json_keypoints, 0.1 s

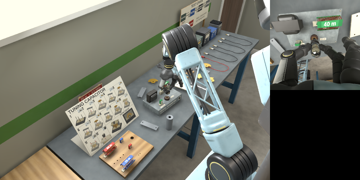R 664 -379 147, 0 -4 -100, -14 -99 4, 21, tips 0 -23 175, 30 94 176, 0 21 177, -30 95 176. Base. Camera -56 589 1095, 57 -53 -63, -70 -72 -3
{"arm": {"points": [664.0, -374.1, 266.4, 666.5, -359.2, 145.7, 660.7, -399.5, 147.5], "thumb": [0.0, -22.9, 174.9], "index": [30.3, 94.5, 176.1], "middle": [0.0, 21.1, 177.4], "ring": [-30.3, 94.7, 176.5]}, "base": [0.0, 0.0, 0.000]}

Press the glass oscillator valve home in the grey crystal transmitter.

{"arm": {"points": [664.8, -373.5, 245.3, 666.4, -366.1, 124.8, 662.7, -391.6, 126.0], "thumb": [0.0, 10.2, 158.5], "index": [30.3, 94.5, 176.0], "middle": [0.0, -27.5, 147.8], "ring": [-30.3, 94.3, 176.7]}, "base": [0.1, 0.0, 0.000]}
